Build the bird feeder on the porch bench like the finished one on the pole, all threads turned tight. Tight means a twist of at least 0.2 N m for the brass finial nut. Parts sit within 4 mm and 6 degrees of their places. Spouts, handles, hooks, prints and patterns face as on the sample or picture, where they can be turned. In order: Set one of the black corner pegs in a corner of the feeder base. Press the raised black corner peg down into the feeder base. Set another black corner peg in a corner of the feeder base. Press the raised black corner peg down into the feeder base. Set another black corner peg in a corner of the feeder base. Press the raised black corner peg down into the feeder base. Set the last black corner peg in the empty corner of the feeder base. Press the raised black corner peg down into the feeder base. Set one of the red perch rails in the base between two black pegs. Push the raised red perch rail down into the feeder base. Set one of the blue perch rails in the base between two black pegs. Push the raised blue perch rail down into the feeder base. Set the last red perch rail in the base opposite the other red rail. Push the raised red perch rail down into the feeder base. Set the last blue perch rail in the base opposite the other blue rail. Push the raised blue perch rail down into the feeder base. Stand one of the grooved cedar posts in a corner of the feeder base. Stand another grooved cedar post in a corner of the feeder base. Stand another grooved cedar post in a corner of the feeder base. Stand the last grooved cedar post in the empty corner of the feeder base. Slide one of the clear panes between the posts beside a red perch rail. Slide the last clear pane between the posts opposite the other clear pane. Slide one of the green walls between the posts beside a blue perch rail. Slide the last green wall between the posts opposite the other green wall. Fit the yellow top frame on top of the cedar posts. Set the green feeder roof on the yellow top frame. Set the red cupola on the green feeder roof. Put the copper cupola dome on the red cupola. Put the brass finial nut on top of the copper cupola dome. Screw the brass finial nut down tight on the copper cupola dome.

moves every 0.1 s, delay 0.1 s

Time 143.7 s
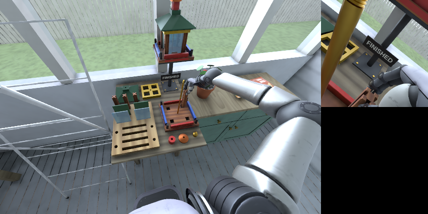C551 R537619375475597495481500598015t513524604i520551605m507552605r492536547e589562290 E485551

R499504502499503501500
R499506501
R499506500
R500506499
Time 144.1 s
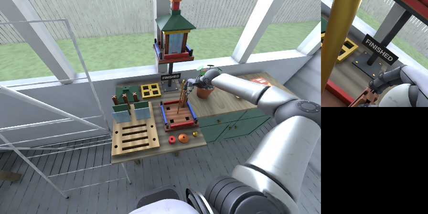C551 R537621376473596495483501599015t513524604i520551605m507552605r492536547e588562291 E485551

R500505499
hold
hold
hold
